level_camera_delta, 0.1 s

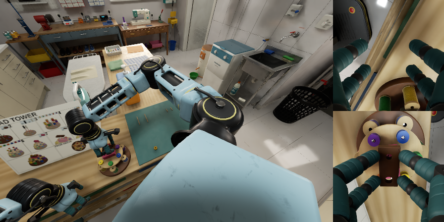R -279 523 204, 1 100 0, 30 0 -95, 21, tips 19 -18 131, 19 20 131, -19 19 131, -19 -18 131. L -373 607 17, 0 100 0, -78 0 62, 48, tips 19 32 131, 19 -32 131, -19 -32 131, -19 32 131. Base. Head -60 50. Camera 683, 0 77 63, 100 0 0

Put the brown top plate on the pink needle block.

R480506489500486501485t500504499i500492498m500493498r500507498 L500500500500500500499t500500500i500500500m500500500r500501500 E500500
